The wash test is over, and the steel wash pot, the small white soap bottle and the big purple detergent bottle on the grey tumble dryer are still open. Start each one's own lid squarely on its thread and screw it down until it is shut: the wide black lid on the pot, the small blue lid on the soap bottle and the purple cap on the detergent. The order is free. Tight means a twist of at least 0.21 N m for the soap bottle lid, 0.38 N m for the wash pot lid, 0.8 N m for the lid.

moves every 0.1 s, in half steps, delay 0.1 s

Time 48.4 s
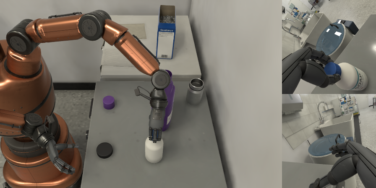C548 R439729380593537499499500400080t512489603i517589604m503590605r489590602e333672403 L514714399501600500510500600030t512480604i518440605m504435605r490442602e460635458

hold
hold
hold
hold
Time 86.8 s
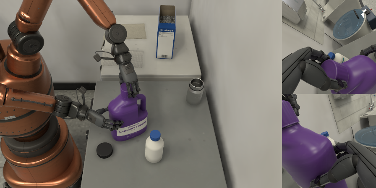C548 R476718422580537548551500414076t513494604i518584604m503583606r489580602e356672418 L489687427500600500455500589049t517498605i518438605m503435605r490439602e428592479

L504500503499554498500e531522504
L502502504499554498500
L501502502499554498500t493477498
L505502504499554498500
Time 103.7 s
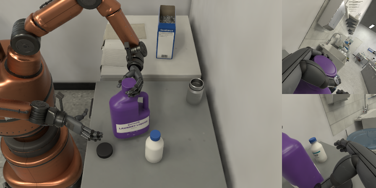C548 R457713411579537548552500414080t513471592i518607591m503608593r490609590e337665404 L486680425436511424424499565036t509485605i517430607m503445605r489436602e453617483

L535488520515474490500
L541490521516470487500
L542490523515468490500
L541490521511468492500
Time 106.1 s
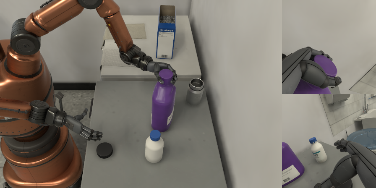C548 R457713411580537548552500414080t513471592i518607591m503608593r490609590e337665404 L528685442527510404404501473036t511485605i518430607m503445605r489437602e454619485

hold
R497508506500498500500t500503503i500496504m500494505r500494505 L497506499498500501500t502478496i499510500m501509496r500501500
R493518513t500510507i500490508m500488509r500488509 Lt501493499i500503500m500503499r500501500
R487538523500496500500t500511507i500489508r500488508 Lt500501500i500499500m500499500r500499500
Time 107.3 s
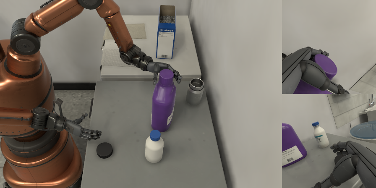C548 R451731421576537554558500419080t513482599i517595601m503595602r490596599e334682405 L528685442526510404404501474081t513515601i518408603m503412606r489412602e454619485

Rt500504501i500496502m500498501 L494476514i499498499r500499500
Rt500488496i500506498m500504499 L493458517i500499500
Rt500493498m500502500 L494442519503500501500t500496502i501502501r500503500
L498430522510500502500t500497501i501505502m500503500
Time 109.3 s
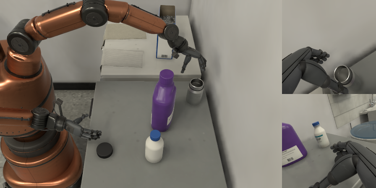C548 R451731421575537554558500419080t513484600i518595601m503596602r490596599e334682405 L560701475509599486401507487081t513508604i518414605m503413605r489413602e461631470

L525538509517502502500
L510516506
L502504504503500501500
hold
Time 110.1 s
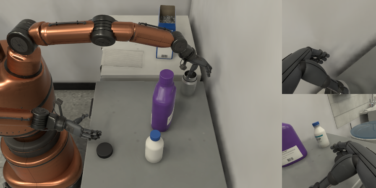C548 R451731421575537554558500419080t513484600i518595601m503596602r490596599e334682405 L567710477505600500401505489081t513508604i518414605m503413605r489413602e465648468

hold
hold
L493500513t500501500i500499500m500499500r500499500
L489500526500502500500
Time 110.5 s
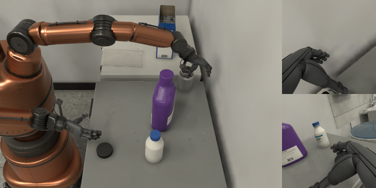C548 R451731421575537554558500419080t513484600i518595601m503596602r490596599e334682405 L567710477505600500401505489081t513508604i518413605m503413605r489413602e465648468

L481500546499504503500
L474502561500506504500
L470500568500508504500
L469500566498508505500
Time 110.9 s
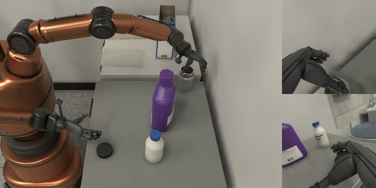C548 R451731421575537554558500419080t513484600i518595601m503596602r490596599e334682405 L562711488503600500400503493081t513509604i518412605m503412605r489412602e465642473

L477500551
L486500533499502503500
L494500514
L498500505
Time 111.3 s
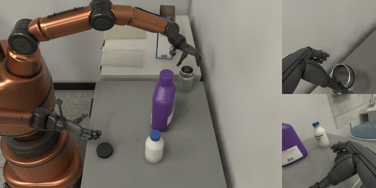C548 R451731421575537554558500419080t513484600i518595601m503596602r490596599e334682405 L557711497500600499400500496081t513509604i518412605m503412605r489412602e463638480

hold
hold
L498512501
L498526501
L496538502503500501500
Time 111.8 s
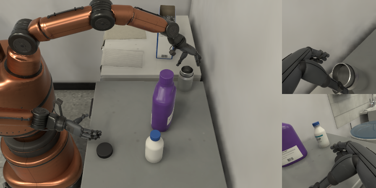C548 R451731421575537554558500419080t513484600i518595601m503596602r490596599e334682405 L557712497500600499400500496081t513509604i518412605m503412605r489412602e464638481

L496542502
L498536501
L499528503
L501514502
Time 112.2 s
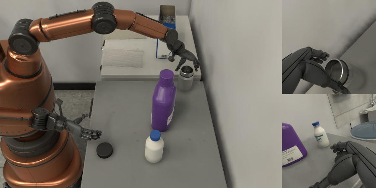C548 R451731421575537554558500419080t513484600i518595601m503596602r490596599e334682405 L557721498500600501400500496081t513509604i518412605m503412605r489412602e465643481

L500504500
hold
Lt500495501i500505501m500504500r500504500
hold
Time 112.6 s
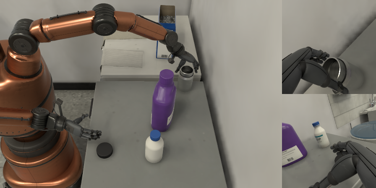C548 R451731421575537554558500419080t513484600i518595601m503596602r490596599e334682405 L557722498500600501400500496081t513509604i518413605m503412605r489412602e465644481

Li500505500m500504500r500504500
Li500504500m500505500r500504500
Li500503500r500504500
Li500504500m500505500r500504500
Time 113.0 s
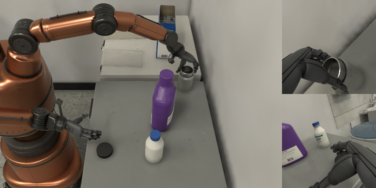C548 R451731421575537554558500419080t513484600i518595601m503596602r490596599e334682405 L557722498500600501400500496073t513504605i517419606m503418605r489417602e465644481

Lt500504499i500504500m500505500r500504500
Lt500505499m500505500r500504500
Li500504500m500505500r500504500
Li500504500m500499500r500504500
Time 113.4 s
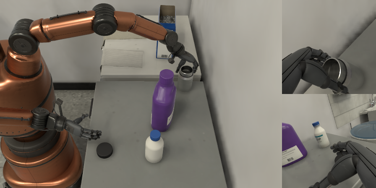C548 R451731421575537554558500419080t513484600i518595601m503596602r490596599e334682405 L557722498500600501400500496072t513507604i517423606m503423605r489422602e465644481

Li500504500r500504500
Li500499500r500505500
Lt500491502i500503500m500503500r500505500
Lt500480503i500508500m500507499r500503500
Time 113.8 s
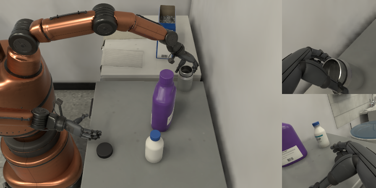C548 R451731421575537554558500419080t513484600i518595601m503596602r490596599e334682405 L557722498500600501400500496073t513508604i517425605m503422605r489427602e465644481

Lt501470502i500515499m500510499
Lt501472500i500514499m500508499
Lt501477497i500514498m500510499r500505499
Li499514498
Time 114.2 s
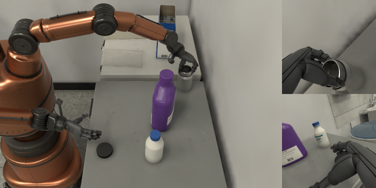C548 R451731421575537554558500419080t513484600i518595601m503596602r490596599e334682405 L557722498500600501400500496052t513493607i518431605m503427605r489428602e465644481

Lt500479497m501511499r501506499
Lt499477497i499514498m501511499
Lt499476496i499514498r501505500
Lt499475496
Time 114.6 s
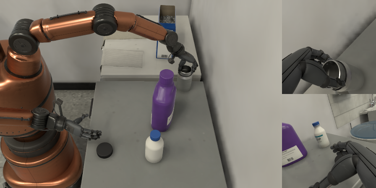C548 R452731421575537554558500419080t513484600i518595601m503596602r490596599e334682405 L557723498500600501400500496051t514494606i518433605m503429605r489431602e465644481

hold
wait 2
L499496498
L499494498
hold
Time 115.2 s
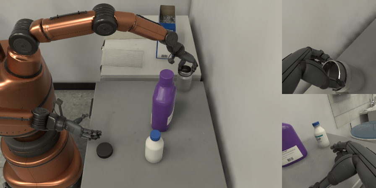C548 R452731421575537554558500419080t513484600i518595601m503596602r490596599e334682405 L557723498500600501400500496051t513494605i518434605m503429605r489431602e465644481

hold
hold
Le502502492
L498498501e504506482
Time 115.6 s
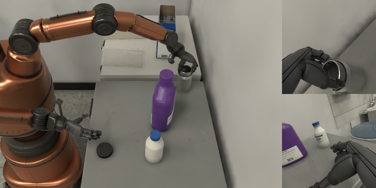C548 R452731421575537554558500419080t513484600i518595601m503596602r490596599e334682405 L557722498500600501400500496051t513494605i518434605m503429605r489431602e465644481

Le504508478
Le503510476
Le503512476
L498498501e503514476
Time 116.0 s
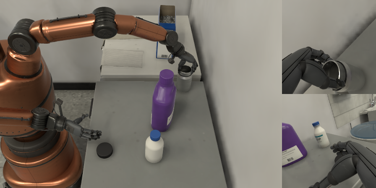C548 R452731421575537554558500419080t513484600i518595601m503596602r490596599e334682405 L557722498500600500400500496051t513494605i518434605m503429605r489431602e465646477

Le504514478
Le505520475
Le504524473
Le501526472
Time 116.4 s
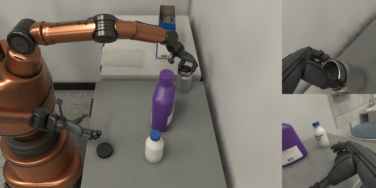C548 R452731421575537554558500419080t513484600i518595601m503596602r490596599e334682405 L557722498500600500400500496051t513494605i518434605m503429605r489431602e466649472

L498498501e502524478
Le502530478
L499498503e500528482
L500490500e501516488
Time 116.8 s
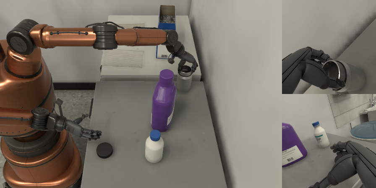C548 R452731421575537554558500419080t513484600i518595601m503596602r490596599e334682405 L557722498500600500400500496051t513494605i518434605m503429605r489431602e466655466

L498478501500500500500
L488470499500502500500
L477470494500506500500
L455478488500510500500t498474496i499512498m501510498
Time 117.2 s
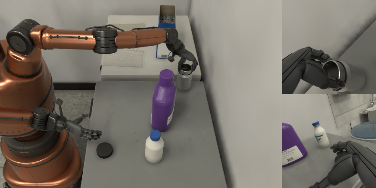C548 R452731421575537554558500419080t513484600i518595601m503596602r490596599e334682405 L556719497500600500400500496051t513494605i518434605m503429605r489431602e466655464

L433488484500514500500
L417496480501518502500e477444453
L412496479501520502500
L413496481500520500500
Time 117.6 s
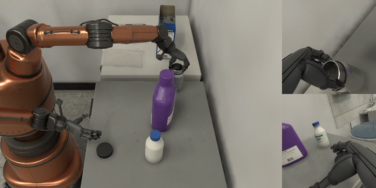C548 R452731421575537554558500419080t513484600i518595601m503596602r490596599e334682405 L543717494500600500400500507051t512495605i518434605m504429605r489431602e462643455

L412496479500520500500
L413496476501520502500t501474497
L415496472501520502500
L419496466501520502500e473466474
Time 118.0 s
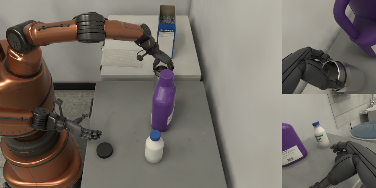C548 R452731421575537554558500419080t513484600i518595601m503596602r490596599e334682405 L524717489500600500402500521051t512495605i518434605m504429605r489431602e456632449

L420496461501520502500
L426496453500520500500
L427496448500520500500
L433496443501518502500
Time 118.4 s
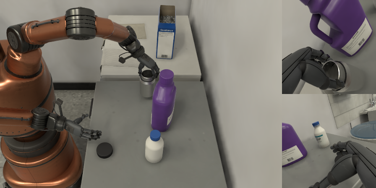C548 R452731421575537554558500419080t513484600i518595601m503596602r490596599e334682405 L507717480500600500406500535051t512495605i518434605m504429605r489431602e450624443

L437498436501518502500
L443498431500516500500t502474497
L446498429498516501500
L451498429500516500500
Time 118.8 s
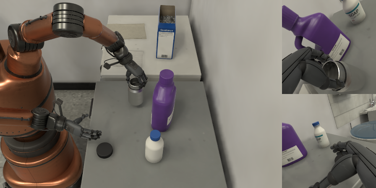C548 R452731421575537554558500419080t513484600i518595601m503596602r490596599e334682405 L494717466500600501412500547051t512495605i518434605m504429605r489431602e442617437

L452498426500516500500
L451498424500516500500
L452498426501516502500
L458502438501514502500
